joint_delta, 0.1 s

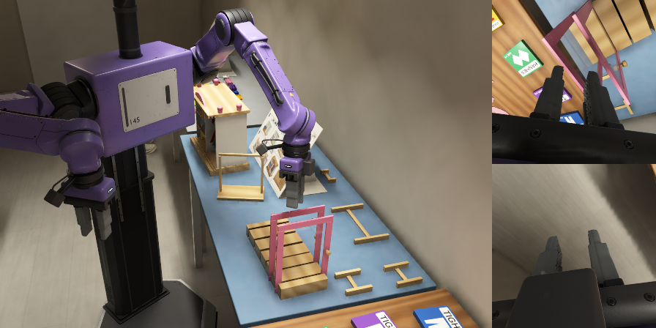R joints 152 73 33 113 -41 -107 -55, 438 -370 345, 0 0 -100, 87 50 0, 34. L joints 133 -12 9 77 23 -54 41, 609 87 286, 14 -12 -98, -28 95 -15, 26. Torso joints 829. Base. Camera 1235 -731 962, -61 62 -49, 71 70 1

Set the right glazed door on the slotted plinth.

R499499500500500502499500 L439463497401501403799500 B500500500
